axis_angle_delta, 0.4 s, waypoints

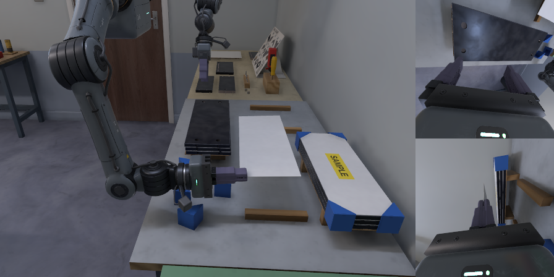R 439 -571 138, 100 4 6, 7 -4 -100, 0. L 309 2 207, 1 -38 -92, 1 -92 38, 94. Base. Camera 389 -1183 554, -5 88 -46, 100 6 0

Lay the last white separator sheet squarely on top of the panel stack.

right position: -6.4 12.3 3.9; rotation: -0.34 -0.79 -0.50 15.9; gripper: 0.0
left position: 0.0 0.0 0.0
base: 0.0 0.0 0.0
